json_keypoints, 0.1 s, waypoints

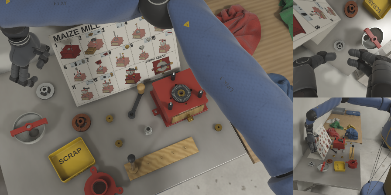R 911 125 168, -6 8 -99, -55 83 10, 30, tips 0 -27 159, 15 26 160, -15 26 160. Base. Camera 249 67 1213, 35 -19 -92, -50 -86 -1
{"arm": {"points": [918.4, 115.9, 287.3, 924.5, 104.3, 165.4, 897.0, 145.9, 170.4], "thumb": [0.0, -27.1, 158.9], "index": [15.2, 25.5, 160.4], "middle": [-15.2, 25.6, 159.7]}, "base": [0.0, 0.0, 0.000]}

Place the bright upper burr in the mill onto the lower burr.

{"arm": {"points": [932.1, 120.6, 199.8, 940.5, 108.7, 78.1, 912.4, 150.2, 82.5], "thumb": [0.0, -27.8, 158.8], "index": [15.2, 26.0, 160.3], "middle": [-15.2, 26.1, 159.6]}}
